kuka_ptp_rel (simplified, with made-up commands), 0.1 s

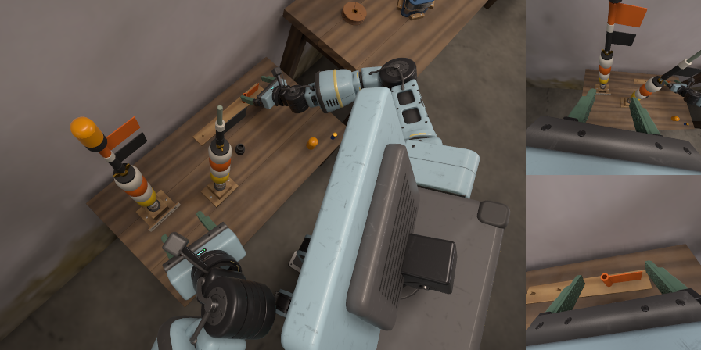R joints 91 70 -94 94 2 -34 -82, 600 -500 693, 80 -18 -58, -23 -97 0, 108. L joints 128 35 -52 123 77 -100 -124, 482 101 1127, 63 -31 -71, -44 -90 0, 60. Torso joints 328. Base. Camera 390 144 1698, 3 -33 -94, -89 -44 13

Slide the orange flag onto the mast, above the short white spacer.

R: PTP_REL {A1 -0.40, A2 -0.34, A3 0.16, A4 -0.46, A5 -0.18, A6 -0.59, A7 0.75}
